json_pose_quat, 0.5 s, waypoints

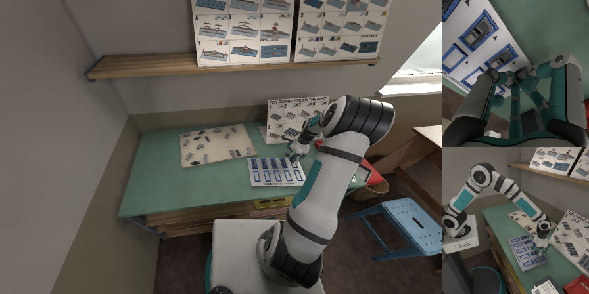R 555 -247 62, -1 1 -100, 4 -100 -1, 12, tips 0 -15 147, 25 -8 108, 8 10 146, -7 11 147, -25 -9 108. Base. Camera 20 186 794, 64 1 -77, 1 -100 0
{"arm": {"position": [0.555, -0.247, 0.062], "rotation": [0.003, -1.000, -0.020, 0.003], "gripper": 0.012, "thumb": [0.000, -0.015, 0.147], "index": [0.025, -0.008, 0.108], "middle": [0.008, 0.010, 0.146], "ring": [-0.007, 0.011, 0.147], "little": [-0.025, -0.009, 0.108]}, "base": [0.000, 0.000, 0.000]}

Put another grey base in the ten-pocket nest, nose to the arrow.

{"arm": {"position": [0.544, -0.270, 0.050], "rotation": [0.001, -1.000, -0.020, 0.004], "gripper": 0.000, "thumb": [0.000, -0.009, 0.144], "middle": [0.005, 0.005, 0.143], "ring": [-0.005, 0.006, 0.144], "little": [-0.026, -0.008, 0.109]}, "base": [0.000, 0.000, -0.001]}
